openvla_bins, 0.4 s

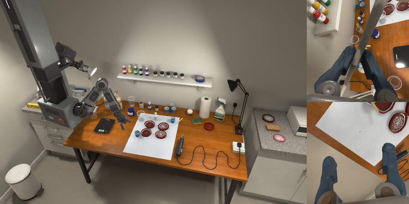R -239 204 1780, 31 64 70, 61 -70 37, 72. L -633 -312 1989, 85 36 38, -30 93 -23, 7. Base. Camera 1482, -4 -81 -58

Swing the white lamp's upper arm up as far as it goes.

128 128 128 128 128 128 255 101 114 125 121 145 104 3 128 128 128
